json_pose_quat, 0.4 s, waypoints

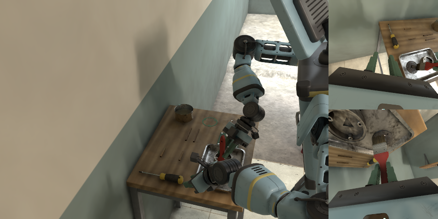R 366 135 121, 46 54 -70, -76 65 0, 19. L 438 366 180, 64 -30 -70, -42 -91 0, 30. Base. Camera 209 1133 1053, 30 -76 -57, -94 -33 -7
{"right": {"position": [0.366, 0.135, 0.121], "rotation": [0.350, -0.387, 0.838, 0.163], "gripper": 0.019}, "left": {"position": [0.438, 0.366, 0.180], "rotation": [0.084, 0.902, -0.195, 0.375], "gripper": 0.030}, "base": [0.000, 0.000, 0.000]}

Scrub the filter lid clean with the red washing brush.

{"right": {"position": [0.352, 0.146, 0.119], "rotation": [0.348, -0.387, 0.839, 0.162], "gripper": 0.000}, "left": {"position": [0.438, 0.367, 0.179]}}
